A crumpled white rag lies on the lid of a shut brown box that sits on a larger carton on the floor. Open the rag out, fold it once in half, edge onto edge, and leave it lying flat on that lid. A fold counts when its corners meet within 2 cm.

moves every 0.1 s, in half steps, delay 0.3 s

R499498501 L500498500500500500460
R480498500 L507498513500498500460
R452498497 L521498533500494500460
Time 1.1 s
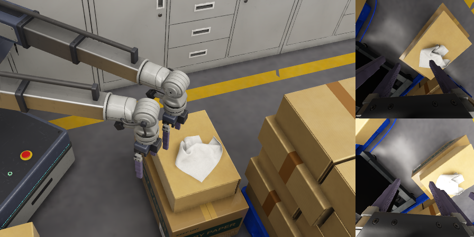C550 R490751409500600500542500591080e465688413 L509751436500600500542500591080e487688447

R421498494 L539496560500488500500
R404498494 L555496581500484500500
R393498494 L563498595500482500460
R385498493 L566498598500482500460
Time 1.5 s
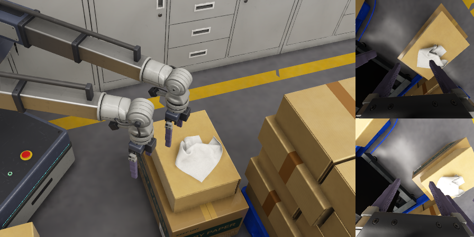C550 R485751409500600500542500591080e462688413 L512751440500600500540500592077e488688449

R385498493 L566498598501482499460
R388498493 L566498598501480499460
R400498493 L558498586500482497463
R411498493 L548498571499486499500
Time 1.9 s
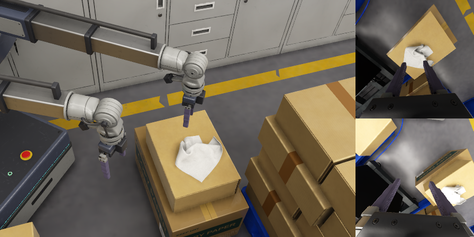C550 R463751408500600500542500591080e441688412 L525751458499600500528500596041e499688464

R436498496 L531498545500492500500
hold
L501498504
R500498500
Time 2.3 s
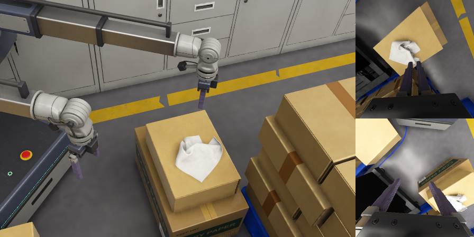C550 R444751406500600500542500591080e421688412 L536751474500600499517501598005e510688479

hold
hold
hold
hold
hold
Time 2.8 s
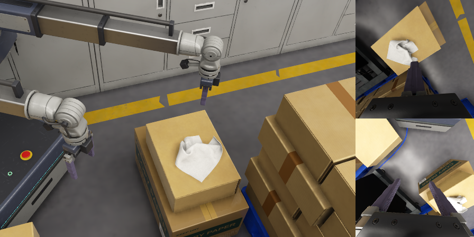C550 R442751407500600500542500591080e418688412 L537751476500600500517500599000e512688481

L499498499
R497504500e499506499 L499504499e499506499
R497516500e499518499 L499514499e499518499
R499530499e500532500 L499528499e499532499
R500540500e500540500 L500540500e500540500
R500552500e500546500 L500550500e500546500
R500560500e500550500 L500560500e499550501
R500562500e500550500 L499560501e499550501
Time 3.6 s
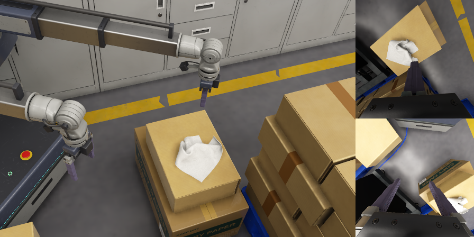C550 R442754407500600500542500591080e418691412 L537754476500600500517500599000e512691480

R499558499e500548500 L499558501e497548500
R497560500e500548500 L499560501e497548500
R500558500e500548500 L499558499e499548499
R500562500e500548500 L499560499e499548499
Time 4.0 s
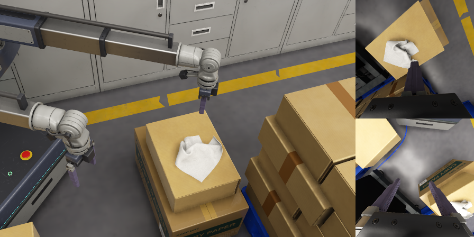C550 R442763407500600500542500591080e418701412 L537764476500600500517500599000e512701480

R500560500e500548500 L499560499e499548499
R497558500e499548501 L500558500e500548500
R499560501e500548500 L500560500e500548500
R500560500e500548500 L500558500e500548500
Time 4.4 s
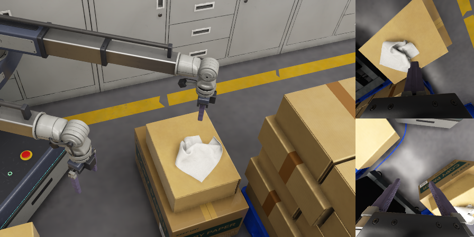C550 R442774406500600500542500591080e418711412 L537774476500600500517500599000e512711480

R500560500e500548500 L500560500e499548501
R499560499e500548500 L500560500e499548501
R499558499e500548500 L499558501e499548501
R500556500e500548500 L497554500e497548500
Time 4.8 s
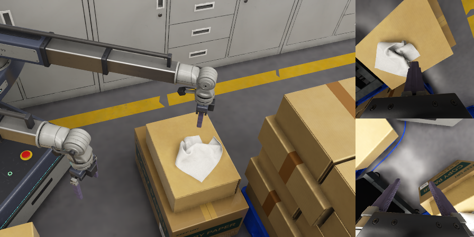C550 R442783407500600500542500591080e418721412 L537784476500600500517500599000e512721480

R500548500e500548500 L499546499e497548500
R500534500e500536500 L500534500e499536499
R499516501 L500516500
hold
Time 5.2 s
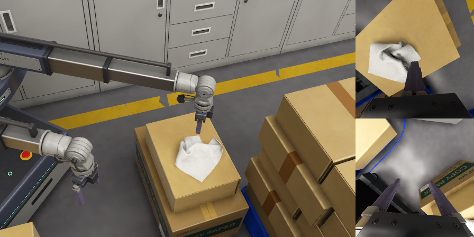C550 R442793406500600500542500591080e418731412 L537794476500600500517500599000e512731481

hold
hold
hold
R499500499 L500500500
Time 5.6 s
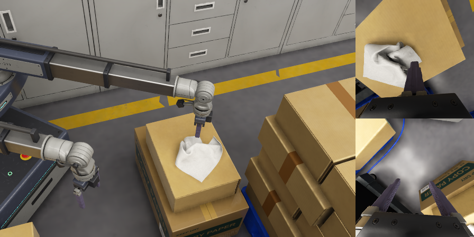C550 R442798407500600500542500591080e418736412 L537798476500600500517500599000e512736480

R499510499e500512500 L500510500e500512500
R500526500e500528500 L500524500e500528500
R500534500e500536500 L500534500e497536500
R500532500e500534500 L500530500e497534500
L497516500
hold
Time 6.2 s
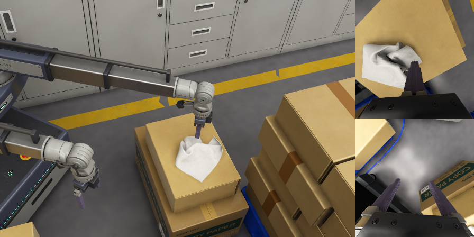C550 R442801407500600500542500591080e418738412 L537801476500600500517500599000e512738480

hold
L500498500
hold
hold
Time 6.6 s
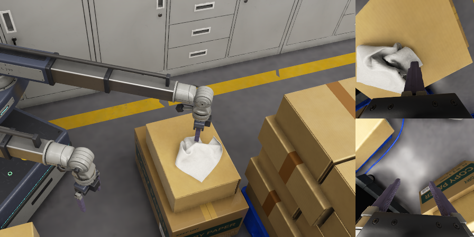C550 R442805407500600500542500591080e418742412 L537805476500600500517500599000e512742480

hold
R500500500 L500500500
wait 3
L494500514500492500500
L486500531500482500500
L477500554500472500500
L472500565500466500500
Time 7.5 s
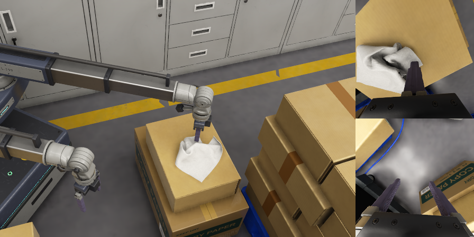C550 R442805407500600500542500591080e418742412 L537805476500600500517500599000e512742480

L466500571500464500500
L463500571501462501500
L460500568501462501500
L459500566501462501500
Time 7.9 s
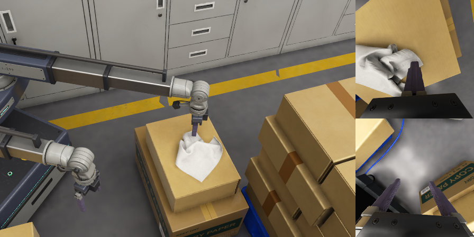C550 R442805406500600500542500591080e418742412 L533805483501600500501500600000e508742488

L462500558500468500500
L470500544500476497500
L482498527496486482500
L490492513494494463500
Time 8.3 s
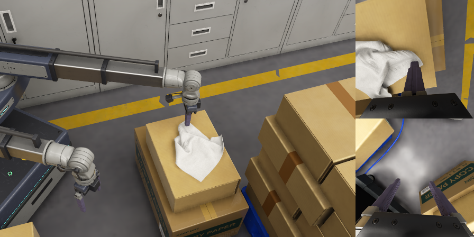C550 R442805407500600500542500591080e418742412 L526805496501600500476500597000e501742499

L494482506493498450500
L499470501492500446500
L506458492490500448500
L514454480492500452500
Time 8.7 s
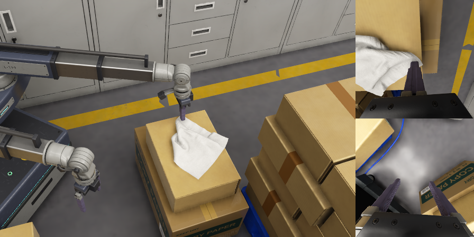C550 R442805407500600500542500591080e418742412 L523805502512599497466507594000e490742505

L535458456494500460500
L551468438496500473500
L554480435497500486500
L543488449499500493500
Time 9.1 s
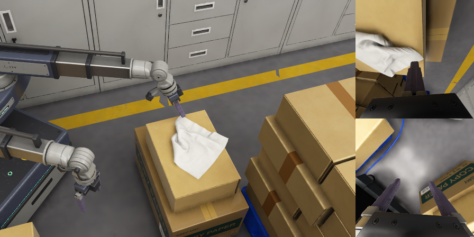C550 R442805407500600500542500591080e418742412 L524798500545589492471523593000e470742507

L524492470
L509496489
hold
hold
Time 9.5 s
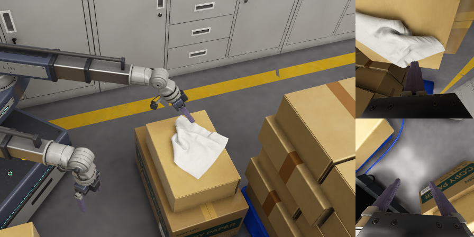C550 R442805407500600500542500591080e418742412 L533794489556582490474529592000e473742498

hold
L517500483500500500540
L538502465503500503540
L557508446510498507540
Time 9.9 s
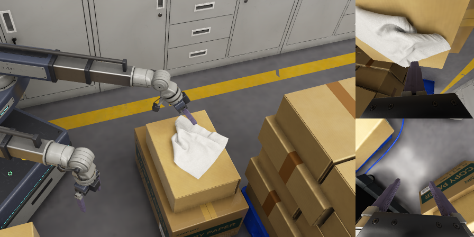C550 R442805407500600500542500591080e418742412 L534794488557582490474529592000e474742497

L561514442517494511540
L552516451530490516540
L540516463535490521540
L523526477524494533540
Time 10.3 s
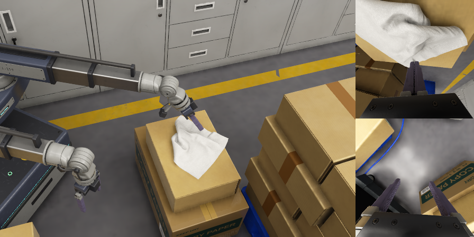C550 R442805406500600500542500591080e418742412 L542795480554584494472524593004e481742491

L511534489504496544540
L504536499489498551540
L501526499481500552535
L499516499483502545500
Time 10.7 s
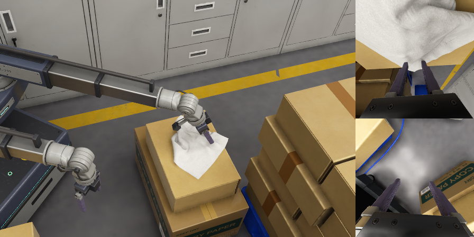C550 R442805407500600500542500591080e418742412 L549800474538592512465502594040e498742473

L496506499487500535500
L483500494491498520500
L469500486
L448500479500496503500
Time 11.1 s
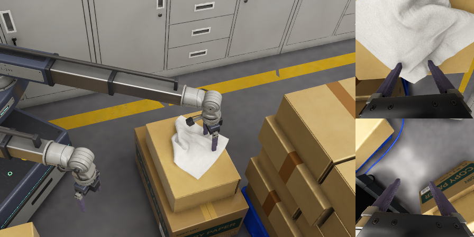C550 R442805406500600500542500591080e418742412 L549805473507600503465500594076e519742476

L434500473500494500500
L427500471500494500500
L424500471500494500500
L424500471500492500500
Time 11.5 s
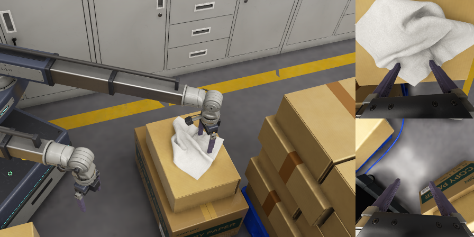C550 R442805407500600500542500591080e418742412 L543805471500600500463500593080e520742477

L422500470500492500500
L422500470500494500500
L424500471500494500500
L424500471500494500500
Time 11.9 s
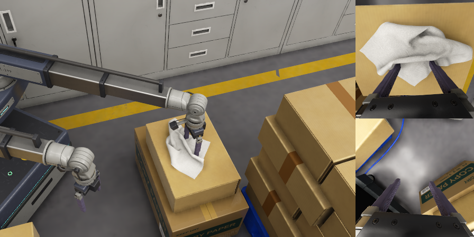C550 R442805407500600500542500591080e418742412 L529805466501600500458500591080e506742473

L425500473499494501500
L436500476499494501500
L451500481
L470500487500498500500
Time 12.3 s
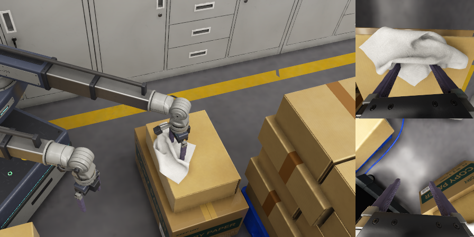C550 R442805407500600500542500591080e418742412 L515805461501600500455500589080e492742468

L486500494500498500500
hold
hold
hold
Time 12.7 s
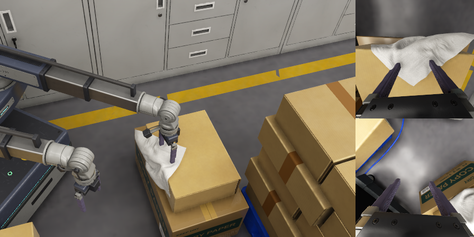C550 R442805407500600500542500591080e418742412 L507805458500600500452500588080e483742466

hold
hold
hold
hold
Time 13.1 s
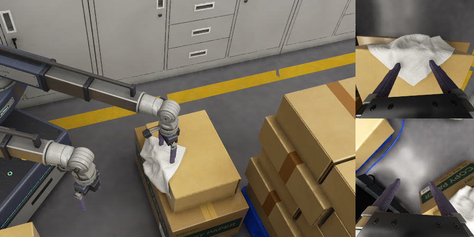C550 R442805407500600500542500591080e418742412 L507805458500600500452500588080e483742466

hold
hold
hold
hold
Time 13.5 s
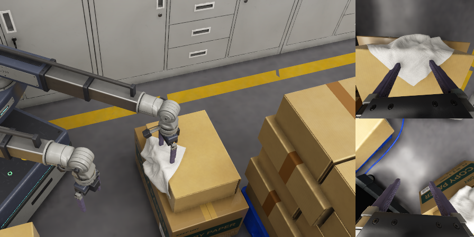C550 R442805407500600500542500591080e418742412 L507805458500600500452500588080e483742466

L511500506
L528500514
L552500524
L569500530501502499500
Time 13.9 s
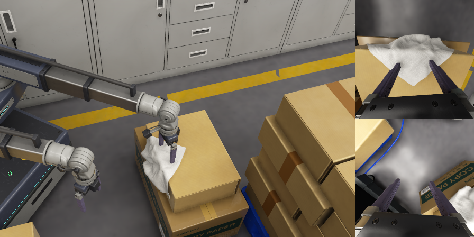C550 R442805407500600500542500591080e418742412 L507805458500600500452500588080e483742466

L578500530
L579500526501504499500
L582500520500510497500
L582500514500518497500
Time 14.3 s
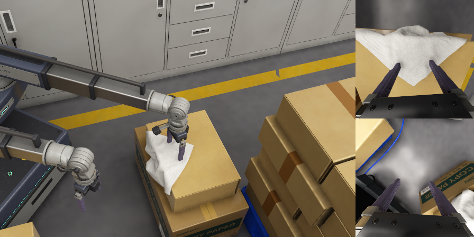C550 R442805406500600500542500591080e418742412 L517805462499600500453500588080e491742469

L575500507501526499500
L566500502501530499500
L557500497500534497500
L550500493500534497500
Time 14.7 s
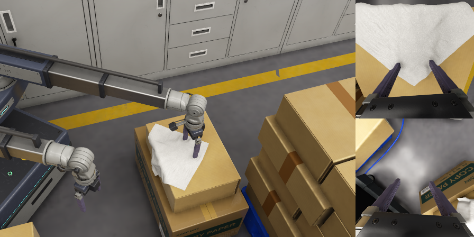C550 R442805407500600500542500591080e418742412 L531805465499600500461500592080e506742472

L542500489500536497500
L538500485500536497500
L534500483500534497500
L533500485500534497500
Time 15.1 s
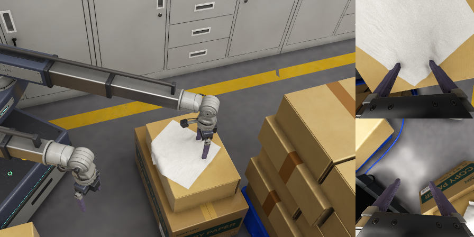C550 R442805407500600500542500591080e418742412 L542805465499600500482500598080e517742471

L528500486499536499500
L524500487499536499500
L520500486500534497500
L516500482500534497500
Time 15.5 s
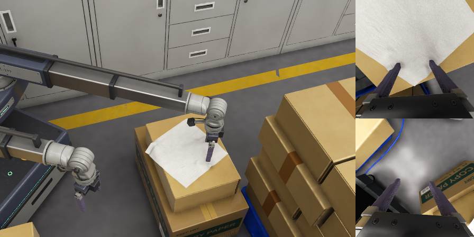C550 R442805407500600500542500591080e418742412 L548805462500600500505500600079e523742468

L511500483499530499500
L507500484499524499500
L504498490497514489500
L501496493492506477500
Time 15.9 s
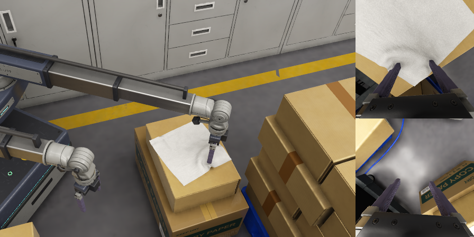C550 R442805407500600500542500591080e418742412 L551805460500600500528500596079e527742466

L500492497486502466500
L500484497485500456500
L496472496483500452500
L484464493482500453500
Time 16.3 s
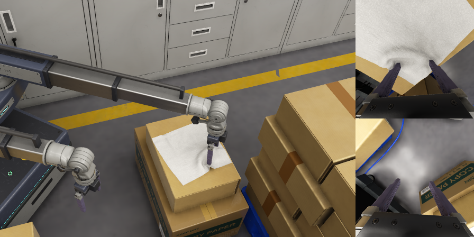C550 R442805407500600500542500591080e418742412 L552805458508600497535500594080e524742466

L458464477486500463500
L429470463490500473500
L412478452493500482500
L410484452496500487500
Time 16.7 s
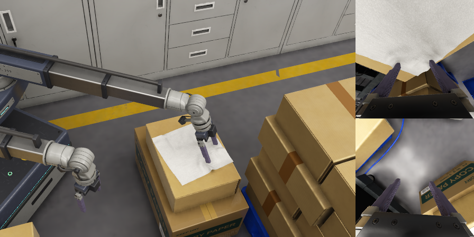C550 R442805406500600500542500591080e418742412 L550800457537592486536500593080e505742472

L422490459
L439494467
L466498480
hold
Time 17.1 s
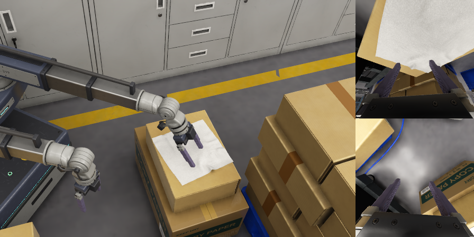C550 R442805407500600500542500591080e418742412 L533797448547586482536500593080e482742468

L499498499
hold
hold
hold
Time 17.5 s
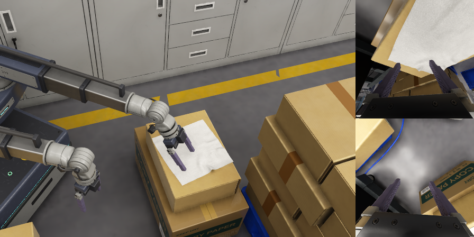C550 R442805407500600500542500591080e418742412 L527796445548586482536500593080e474742465

L504502527501498504500
L508510551503496511500
L513524561508496525500
L511534551514498540500
L507536533518498550500
L501528513518500552500
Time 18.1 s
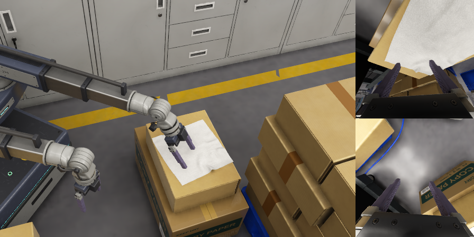C550 R442805406500600500542500591080e418742412 L528797450545588483534500594080e476742468

L499516501518500547500
L500506500514502537500
L500500503507506521500
L499500507503510508500
